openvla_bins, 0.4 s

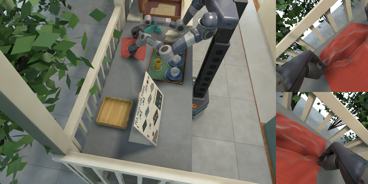R -28 -535 1893, -1 57 82, -98 -16 10, 0, tips 15 38 125, 16 52 126, 6 44 64, -10 40 57, -21 41 52. L -45 -346 1725, 1 57 82, 98 15 -11, 0, tips 15 -40 124, 16 -54 125, 6 -45 63, -10 -43 56, -22 -42 51. Base. Camera 1270, 0 -57 -82

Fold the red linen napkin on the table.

132 122 115 128 128 128 0 128 128 128 128 128 128 128 128 128 128 130 127 127 129 127 128 128 128 128 128 128 0 128 128 128 128 128 128 128 128 128 128 128 128 128 128 128 128 128 128
